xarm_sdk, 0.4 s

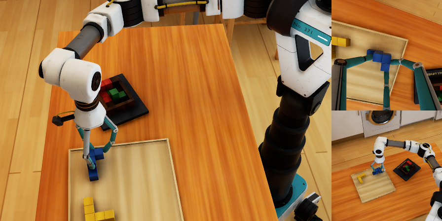R 613 -274 54, 0 0 -100, -79 -62 0, 45, tips 0 -48 200, 14 8 199, -20 10 199. Base. Camera 982 382 1050, -46 -47 -75, -72 70 0
arm.set_servo_cartesian([613.2, -273.8, 53.9, -180.0, 0.0, -52.0])
arm.set_gripper_position(218)
arm.move_thumb(0.0, -48.3, 199.8)
arm.move_index(13.8, 8.0, 199.4)
arm.move_middle(-19.6, 10.5, 199.3)
base.move(0.0, 0.0, 0.0)

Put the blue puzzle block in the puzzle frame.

arm.set_servo_cartesian([608.9, -278.1, 73.4, -180.0, 0.1, -49.7])
arm.set_gripper_position(145)
arm.move_thumb(0.0, -38.7, 199.2)
arm.move_index(4.0, -1.9, 194.7)
arm.move_middle(-12.2, 7.2, 197.1)
base.move(-0.1, 0.0, 0.0)
